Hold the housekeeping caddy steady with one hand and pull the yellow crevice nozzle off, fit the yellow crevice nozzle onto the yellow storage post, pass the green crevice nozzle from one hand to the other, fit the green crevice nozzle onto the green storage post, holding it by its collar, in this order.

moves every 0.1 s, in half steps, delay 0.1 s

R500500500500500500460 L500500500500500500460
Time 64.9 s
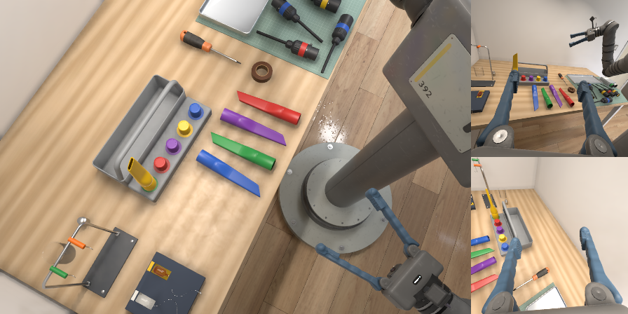C573 R481653402420550466444459573124e563692457 L556668274430507571571496570124e662721236

R494504499499498497460 L492502502500500500460
R486512496497496494460 L478508506498498499460
R468528491494492487500 L452516511498496499500
R451544485490488478460 L426524519498492496500
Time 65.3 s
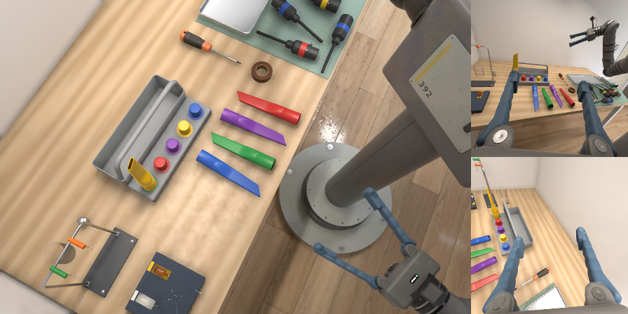C573 R479654402421551465443461572098e563691457 L554669275430507571571496571122e661721236

R438558475488484470461 L400532525496490495460
R430568466485480463500 L381540530494486494472e410512515
R429574451484478460500 L370544532492486493500e402512524
R433576437482478459500 L366544535492484493500
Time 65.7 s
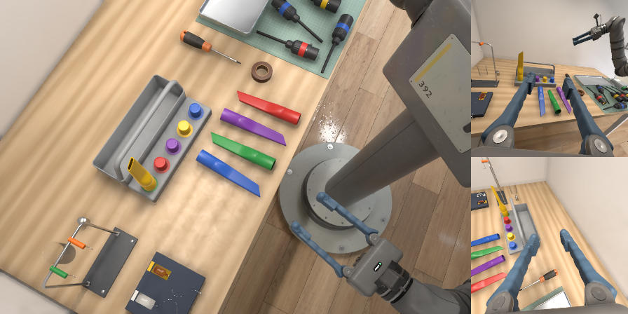C573 R468665397437562453429480568046e557686457 L535675279426511566566496575058e646723238

R443576420481478461500e442462489 L363546536491484495500
R454574404481478461500e438464482 L363546536491484495500
R467570390482480464500e435470473 L363546536494486494500
R479566378485480466500e432480462 L363546536494484494500
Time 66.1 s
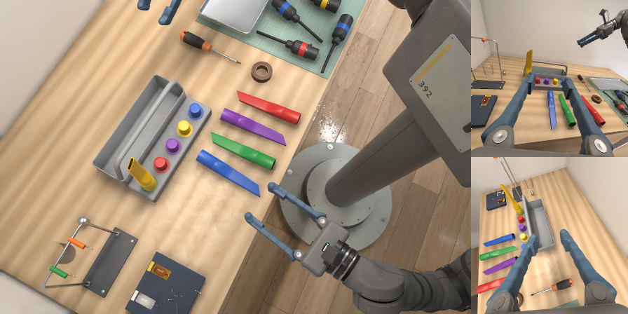C573 R460676384456568441420501560046e550681457 L516681284422515560561497579058e634724242

R485564371486482469500 L363546536492484493500
R490564367486484473500 L363546536492484493500
R492564372488488477500 L363546536492484493500
R491564381491490483500 L363546536492484493500
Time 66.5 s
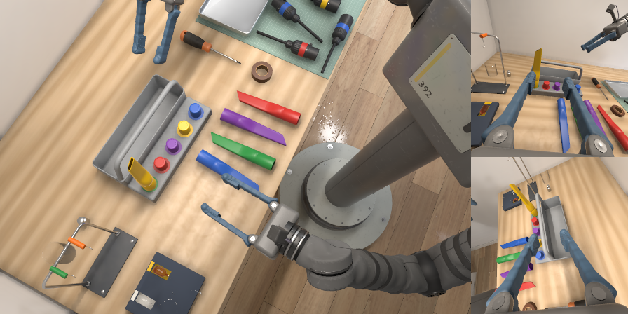C573 R457686364475569432416519551046e538679449 L494689290418520554554498584058e619723250

R491558404494492490500 L369544534494486494500e410476566
R491546428496496495500 L377540532493486496500
R494530455 L396534527495488497500
R498516476498500499500 L421526521495490497500
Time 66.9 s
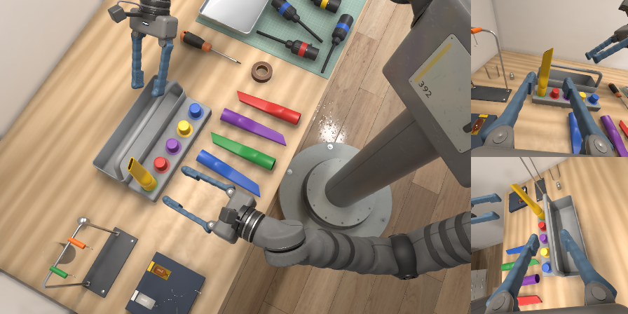C573 R456696349482568429416526547046e531686437 L471696296415524546548499588058e601718261

L449518512
hold
L489504503
R500500500
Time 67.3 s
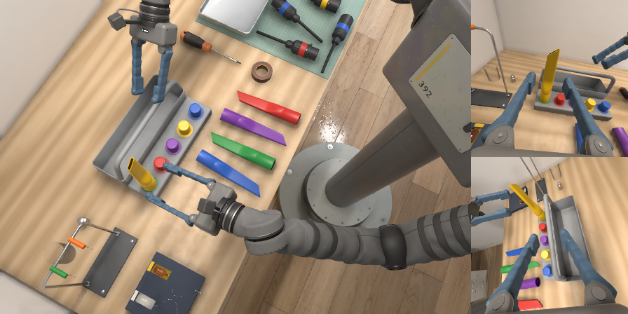C573 R456697347482568429416527547046e531686436 L465698298414526544545500589058e597716264

hold
hold
R499506495 L494502503
R496514486 L484504507
R493526473 L469508517500502500500
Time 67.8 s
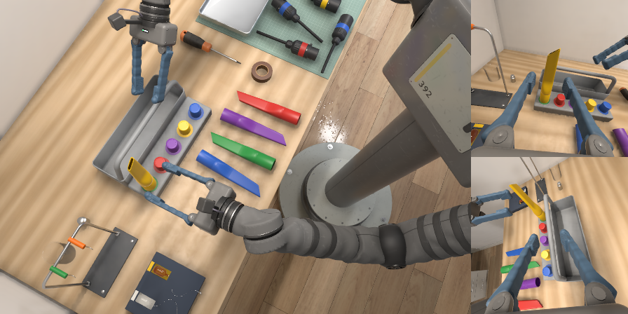C573 R456697347482568429416527547046e531687435 L464699298414526543545500589058e596715265

R490536462 L456514523500504500500
R491544453 L449516528e460470509
R489548452 L446516529e458466501
R490542457 L451516524
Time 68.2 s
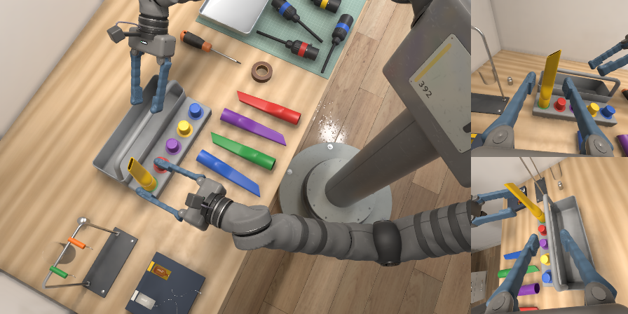C573 R454703341483568429416527547046e530691429 L457701302415526545547500588058e591711266

R493534464 L460512521
R495524476 L473508514
R496514486500500500460 L485506510500500500460
R498508492500500500460 L491502504500500500460
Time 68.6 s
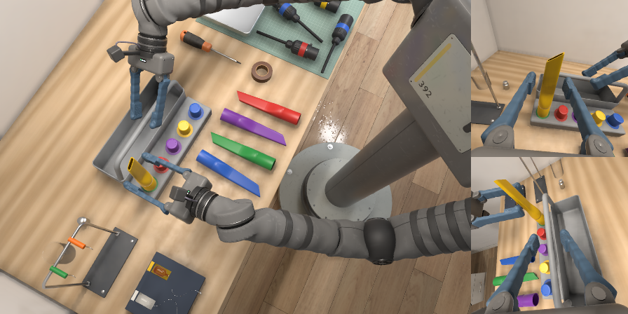C573 R453708336482568429416527547046e529693426 L451702305415526545547500588058e587708267

R499504495500500500460 L495500501500500500460
L497500501
R500500500500500500473 L500500500500500500460
R500500500 L500500500500500500470
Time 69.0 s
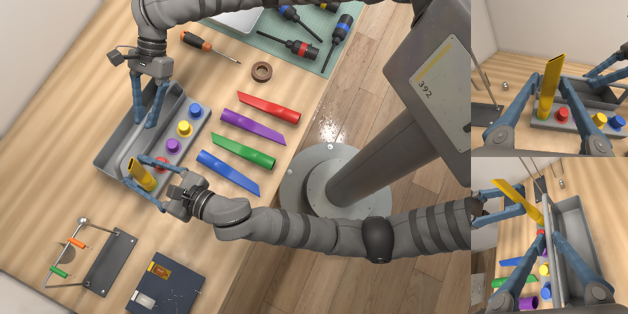C573 R453709335483568429416527547013e529694425 L450703305415526545547500588029e586707267

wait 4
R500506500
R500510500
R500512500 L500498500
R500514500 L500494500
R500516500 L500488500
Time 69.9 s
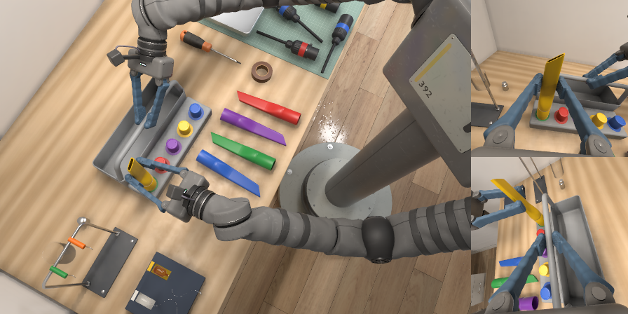C573 R453709335482568429416527547013e529694425 L450703305415526545547500588028e586707268

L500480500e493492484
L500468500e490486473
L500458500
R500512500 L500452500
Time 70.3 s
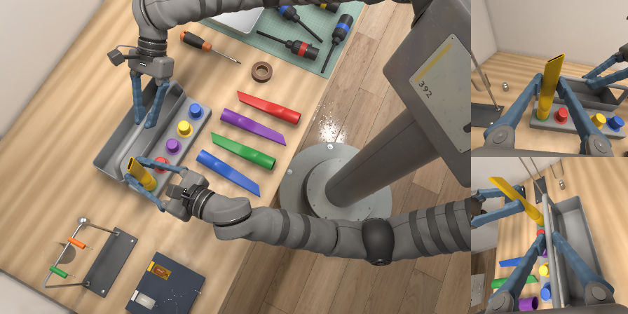C573 R453709335482567428416527546013e530694425 L450699306414525545547500588030e585706265

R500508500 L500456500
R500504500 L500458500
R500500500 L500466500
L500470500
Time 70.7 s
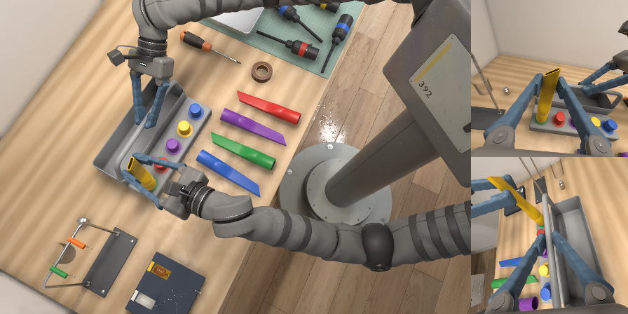C573 R453709335482568428416527547013e529694425 L450693305415526545547500588026e583704263

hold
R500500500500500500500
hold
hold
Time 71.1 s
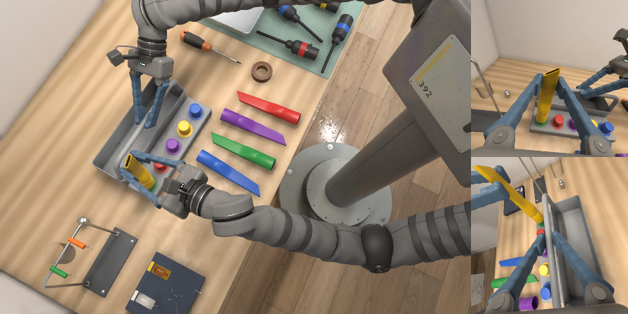C573 R453709335482568429416527547013e529694425 L450690305415526545547500588026e583703263

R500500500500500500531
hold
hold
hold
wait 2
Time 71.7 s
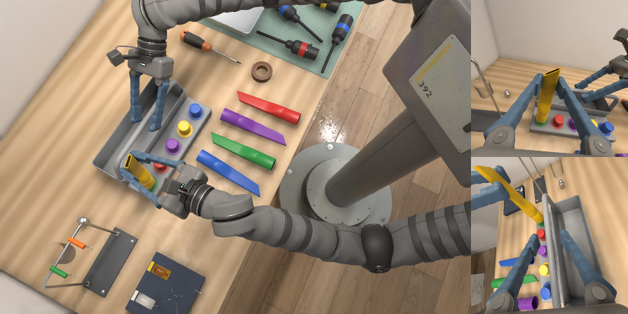C573 R453709335482568429416527547044e529694425 L450690305415526545547500588026e583703263

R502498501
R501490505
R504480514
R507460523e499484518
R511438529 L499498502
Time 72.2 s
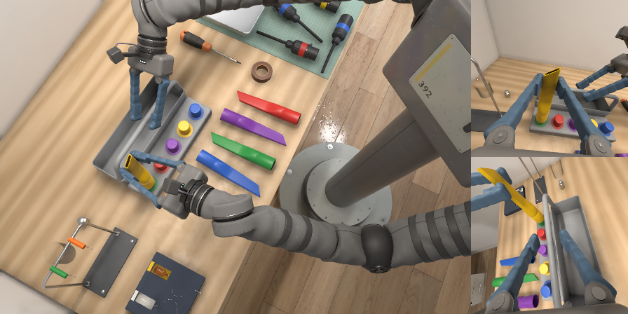C573 R453706336482568429416527547044e529693427 L450690305415526545547500588026e583703263

R512416530498500499500 L506494510500504500500
R513396526498502496510 L513490526500508500500
R513384517498502496500 L527482548500516500500
R514376508497502494500 L541474573500522500500
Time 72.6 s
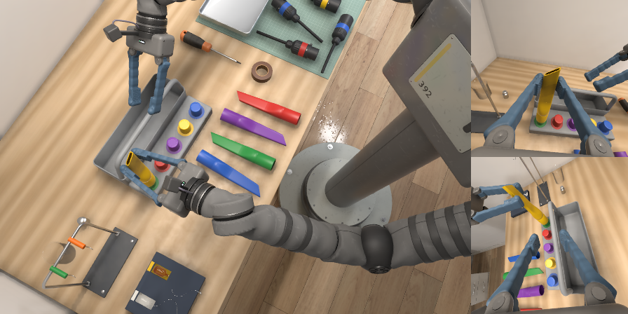C573 R455691341482567428417528547044e527685432 L452689309416526548550500587026e583703262

R515372502497502494500 L552472593501528498500
R515372497495504493500 L560472607500532500500
R520386493493504491500 L565482615500536500500e494496510
R527408490492506490500 L566492617500538500500e495498516
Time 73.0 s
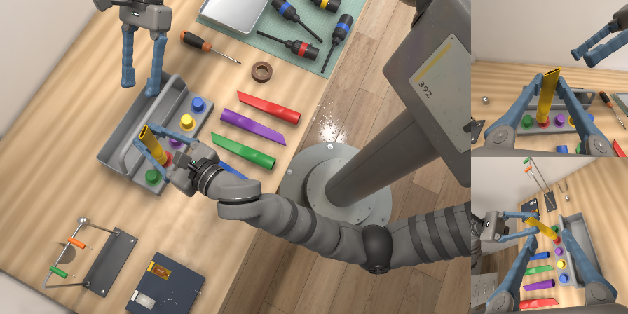C573 R458671341483567427419532548054e522674433 L461685325425526561563500577026e582703263

R532446489489508487500 L561506610500536500500e498502520
R534484485489508487500 L554516597500532500500
R528514488491506488500 L543522574500524500500
R521528492492504490500 L529522549501516498500
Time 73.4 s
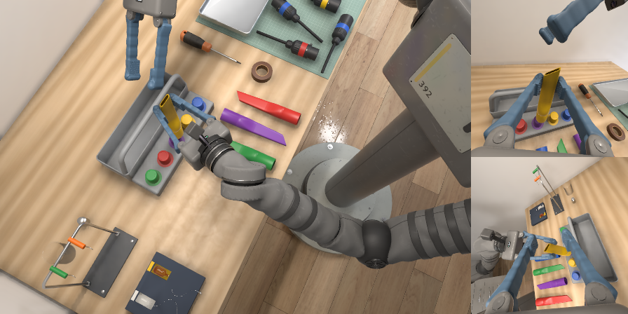C573 R463665339484564425423540550054e522672435 L470686341437526573576500565026e582703266

R512524495 L517516526
R506514497498502496500
hold
hold
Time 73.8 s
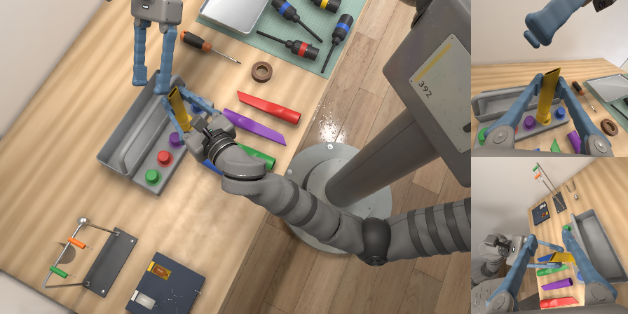C573 R464668338485563423425543550054e524674436 L472688344440526576578499562026e583704266

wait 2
L501496503
L501490505
L504484514
L505482519
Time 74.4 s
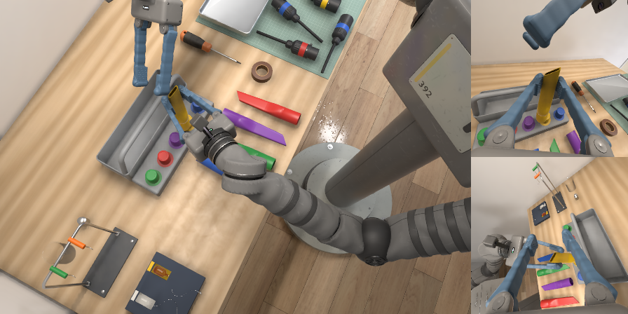C573 R464668338485563424425544550054e524674436 L472687345440526576578499562026e582704266

L507486523
L507490523
hold
L502498508
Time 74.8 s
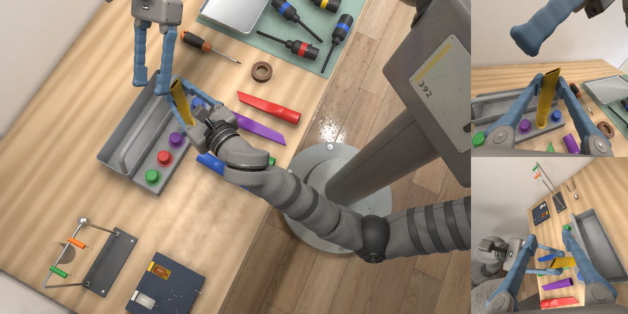C573 R464668338485563424425544550054e524674436 L473685348440526576578499562026e582703268

hold
hold
hold
L500504500
L500510500
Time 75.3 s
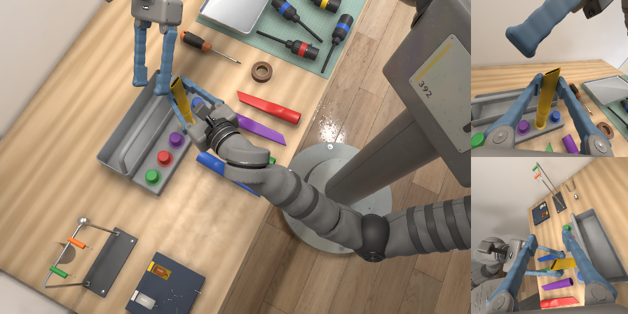C573 R464668338485563424425544550054e524674436 L473685349440526576578499562026e582703268

L500516500
L500520500
L500522500
L500520500
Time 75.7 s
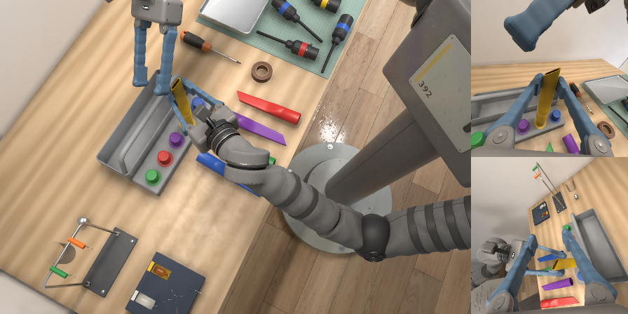C573 R464668338485563424425544550054e524674436 L473688349440526576578499562026e583704268

L500514500
L500508500
hold
hold
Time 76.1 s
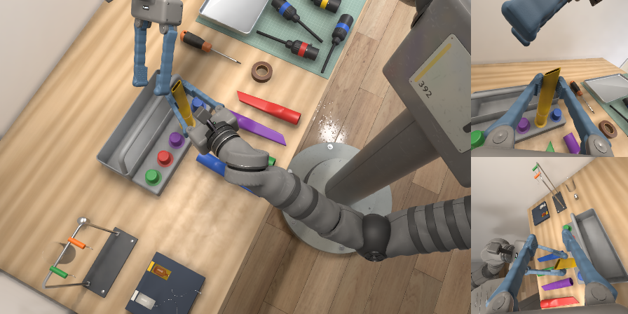C573 R464668338485563424425544550054e524674436 L473690349440526576578499562026e583705269

hold
L500508500
L500518500
L500532500
L500542500
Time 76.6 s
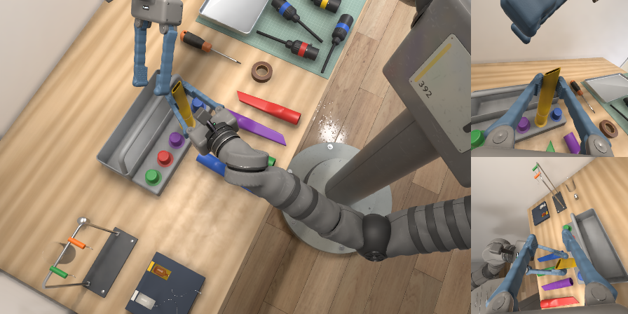C573 R464668338485563424425544550054e524674436 L473691349440526576578499562026e584705269

L500546500e516516509
L501542498498500499500e513514510
L501540498
L500522500
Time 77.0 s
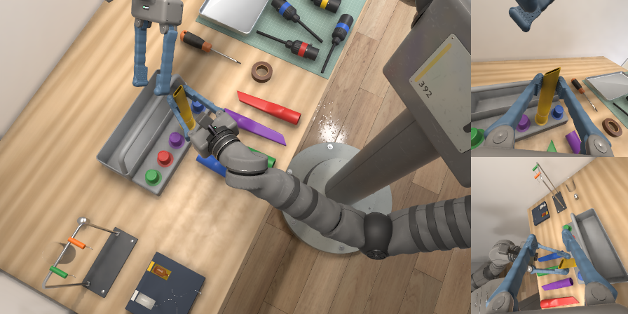C573 R464668338485563424425544550054e524674436 L474696349440525576578500562026e586708270

L498510499
L498500499
L498494499
L500490500
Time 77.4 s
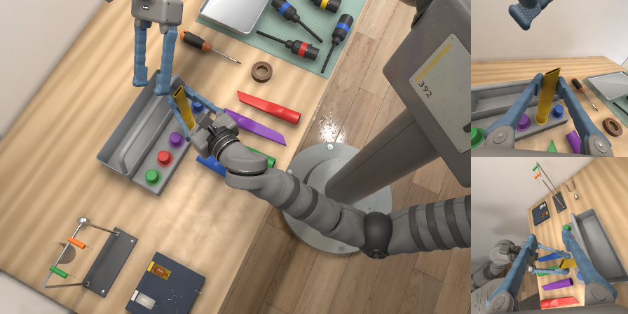C573 R464668338485563424425544550054e524674436 L473696349440526576578500562026e585707270

hold
hold
L500492500
hold
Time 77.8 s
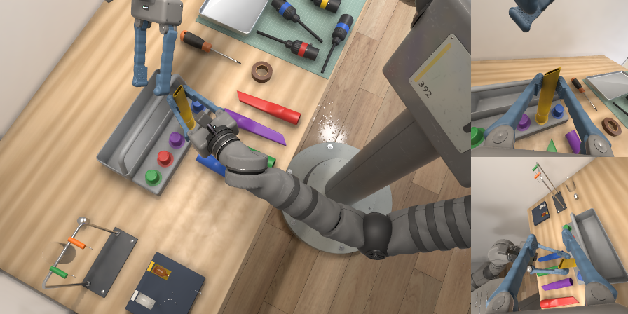C573 R464668338485563424425544550054e524674436 L473695349440527576578500562026e585707270

hold
hold
L500502500
L500508500500500500532
hold
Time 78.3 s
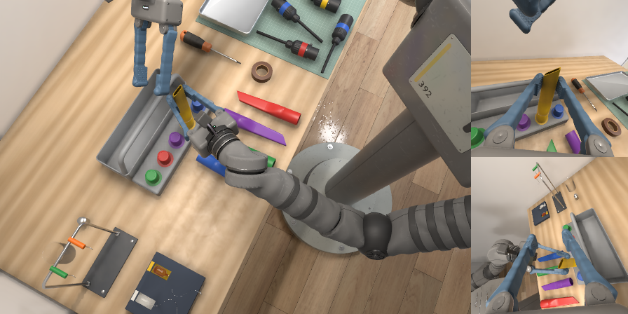C573 R464668338485563424425544550054e524674436 L473695349440527576578500562026e585707270

hold
hold
hold
hold
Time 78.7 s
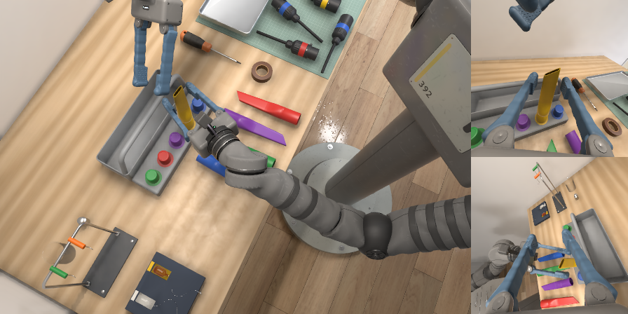C573 R464668338485563424425544550054e524674436 L473696349440526576578500562058e585707270

L501500498
L507494492
L514486485
L526474471498498496500
L539468461495494493500
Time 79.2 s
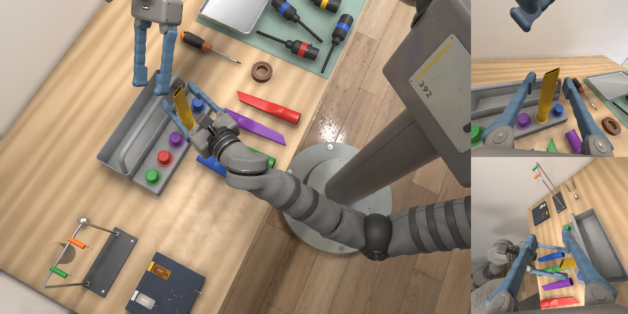C573 R464668338485563423425544550054e524674436 L475695347440527575578500562058e586707267

L551474456489488487500
L559488458483484481497
L561508466478480473500
L558526472476478470500
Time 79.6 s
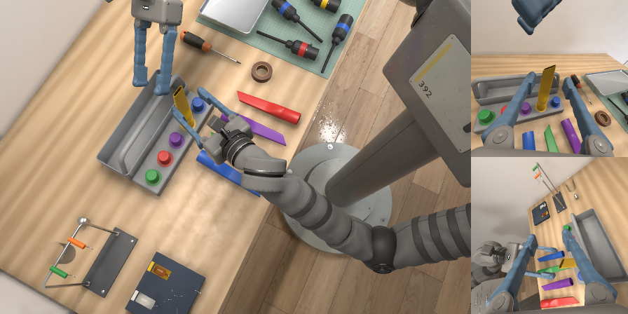C573 R464668338485563423425544550054e524674436 L483691341438536569574498567058e588707259

L556544480473476468500e485466447
L554556483474474466500e467438425
L554568483472474465500e452404407
L554578483472474465500e444384409
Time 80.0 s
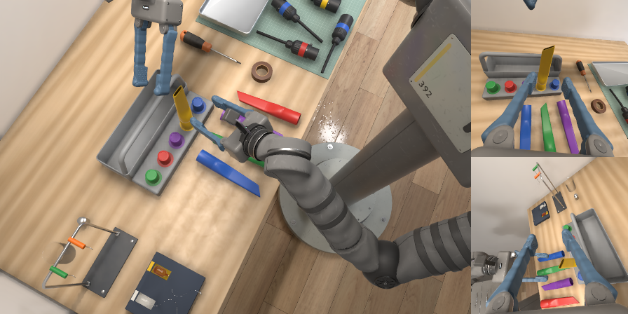C573 R464668338485563423425544550054e524674436 L492698338437556554563496577055e584700249

L553590480474476466500e445382431
L551598481474476469500e451396457
L543604481477478472500e463424480
L537602485481482477500e473450495
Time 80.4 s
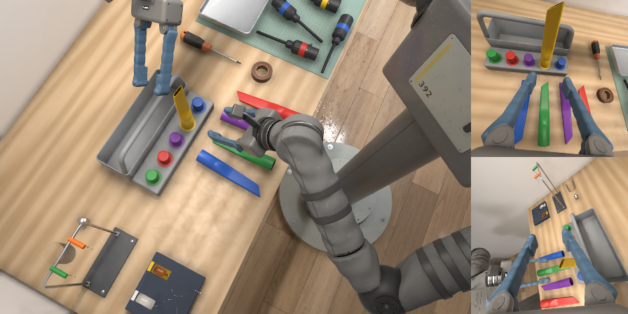C573 R464668338485563424425544550054e524674436 L500712335442573537551498586055e577683240

L525586489487488483500e483472502
L516564493493494489500e491486504
L508538498e496494502
hold
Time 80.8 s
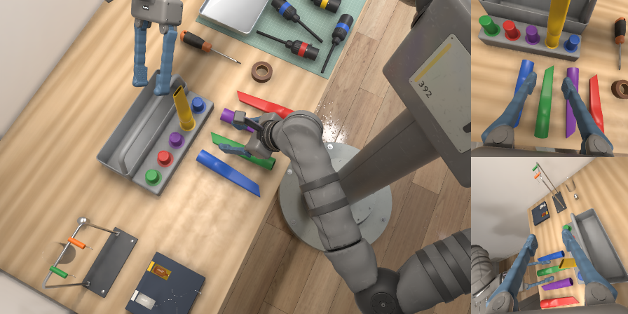C573 R464668338485563424425544550054e524674436 L504725333446580527545500589055e575680240

hold
L500502500
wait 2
L500508500
L500516500
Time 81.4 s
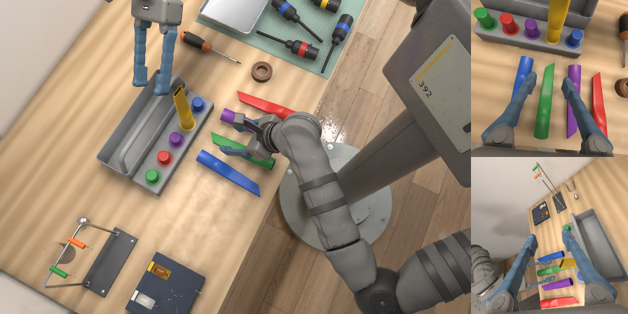C573 R464668338485563424425544550054e524674436 L505727333447581527545500589055e575680240

L500532500e502506501
L499544502e502506501
L499552502e502506501
L500552500e503508502
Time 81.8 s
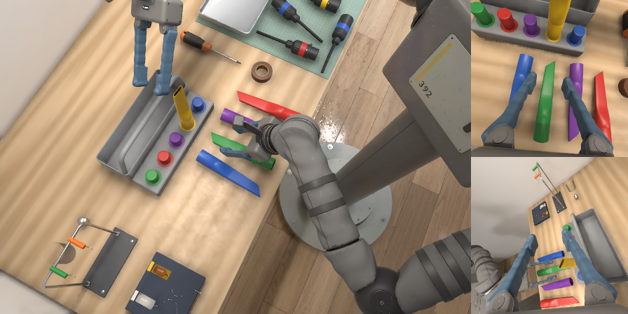C573 R464668338485563424425544550054e524674436 L505732333447581527545500589055e575681241

L500548500e503506502
L500538500e502506501
L502526501e501504503
L500516500500500500460
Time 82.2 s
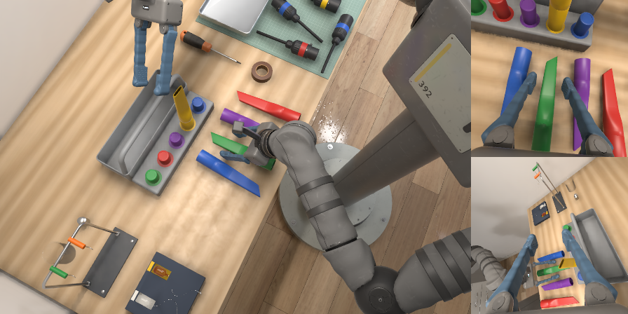C573 R464668338485563424425544550054e524674436 L504739333447581527545500589055e575682241

L500508500500500500460
L500506500500500500460
hold
L500502500500500500460
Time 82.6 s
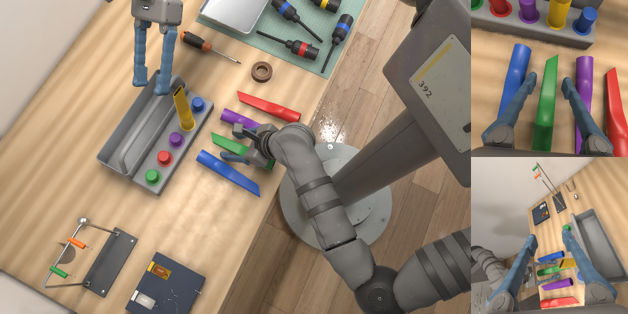C573 R464668338485563424425544550054e524674436 L504741334447581527545500589037e576683241

L500500500500500500470
hold
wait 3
L500488500
L498474499
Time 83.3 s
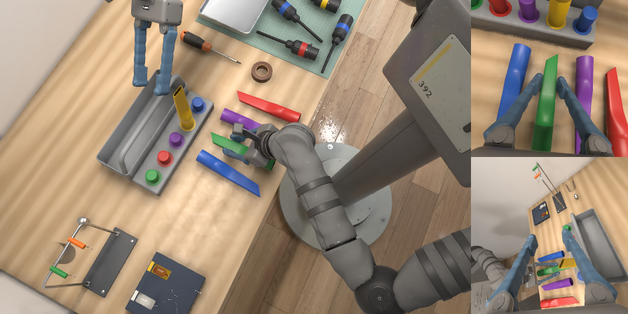C573 R464668338485563424425544550054e524674436 L504741334447581527545500589029e576683241

L491450495506502501500
R502500501 L483430490511504504500
R513502501499502497500 L467408481520506509500
R530506501497504494500 L455396474527508513500
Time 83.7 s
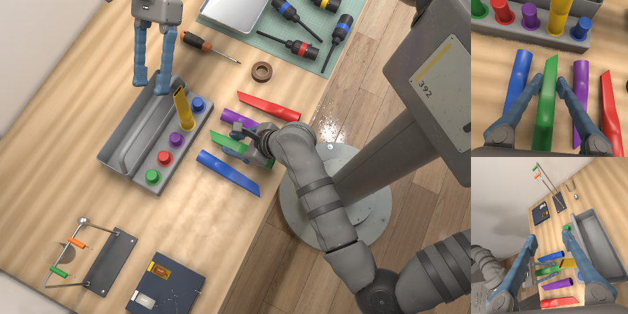C573 R464668338485563423425544550054e524674436 L503733333446579530546497589029e576679237

R558510499493506489500e534514534 L447390469535510516500
R584514499488510481500e549520547 L441388466538512518500
R604520496485512475500 L438388464542514520500
R612524491481514470500 L436388463543514521500
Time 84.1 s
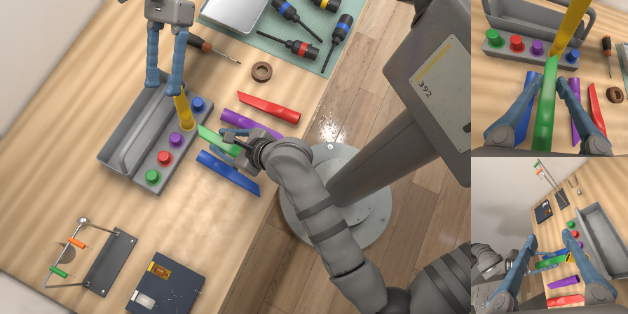C573 R474670338486560421431551551054e531677443 L495716328443567547552485584029e581678229

R603526479480516467500 L437388461543512521500
R585528466477516464500 L437386461543512521500
R556532447477518464500 L437386461541512522500
R530536429478516466500 L435386460541512522500
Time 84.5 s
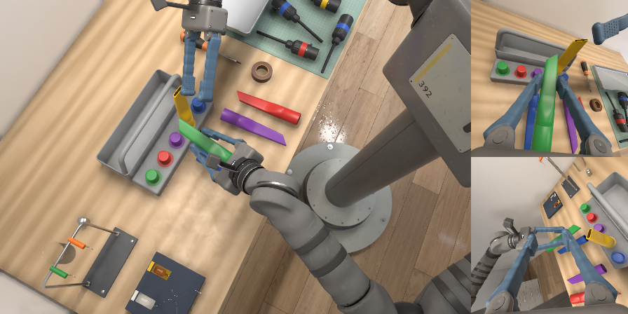C573 R490674334489553416446568550054e539682448 L485698322441548565560473575029e585679224

R511538418481514470500 L439392462540512519500
R498538413485512478500 L445400463538510518500
R493534424490508485500 L458420473530508515500
R495526441493506491500e488540449 L470440480523506511500
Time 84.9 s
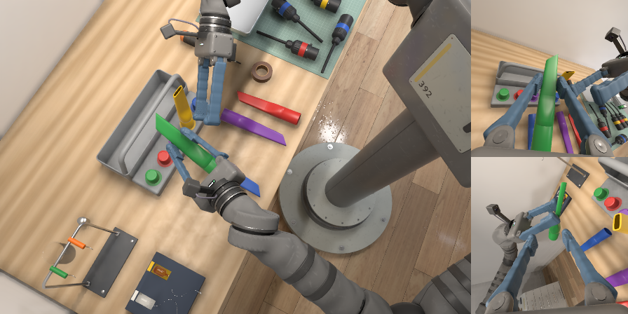C573 R492680323490547412461579547054e539689442 L476683317442530576567465565029e584680226

R497516466e494526466 L483466490
Re498514483 L491484495
hold
R500500500500500500500
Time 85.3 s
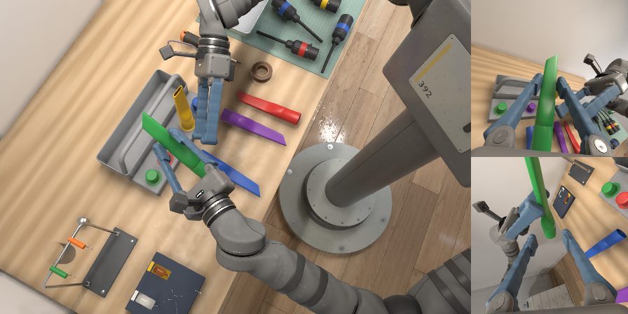C573 R491683316489544411465582545054e537695435 L472675314443519580571462560029e583682228

R500500500
hold
R500502496
R500504488
R498510476
R496518463
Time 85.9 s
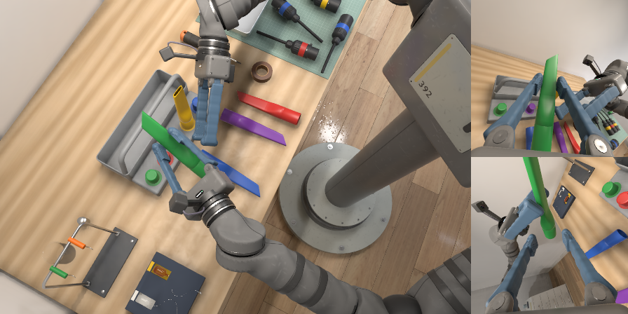C573 R491683315489545411465582545054e537695435 L472675314443519580571462560029e583682228

R496522451500498500500
R496526447
R495524449
R496522456
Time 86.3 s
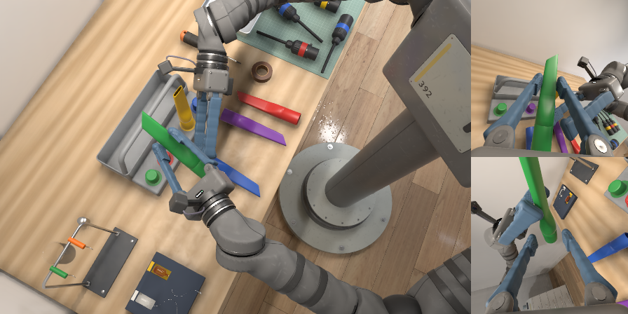C573 R490687307490545411465582545054e535698427 L472675314443519580571462560029e583682228

R497516466
R498510480
R500506488500500500460
R499504495500502500460
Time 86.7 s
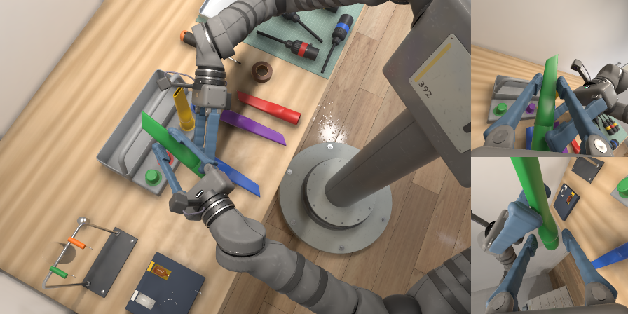C573 R490689302490545411465582545054e534700423 L472675314443519580571462560029e583682228

R499502497500500500460
hold
R500500500500500500460
R500500500500500500465
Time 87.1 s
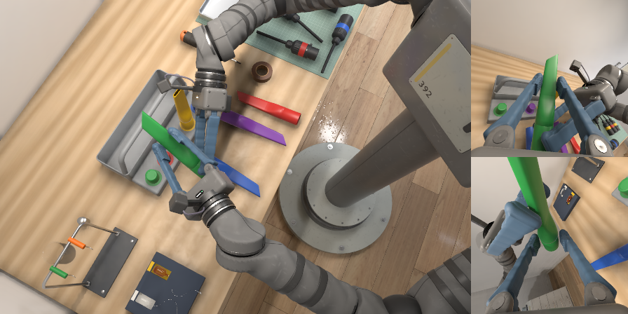C573 R490690302490545411465582545035e534700423 L472675314443519580571462560029e583682228

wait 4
L500500500500500500517
hold
hold
hold
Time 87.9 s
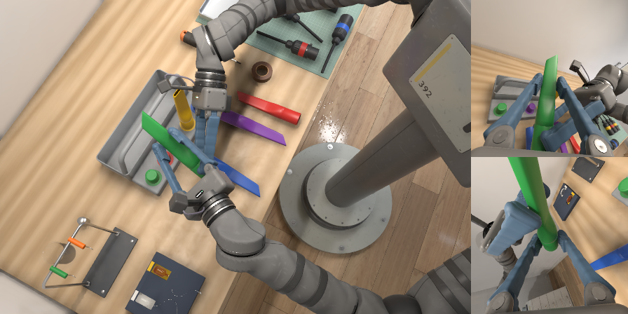C573 R490690302490545411465582545034e534700423 L472675314443519580571462560034e583682228

hold
hold
R499502502502502504500e502506497 L502498497
R497506505505502507500 L508498491
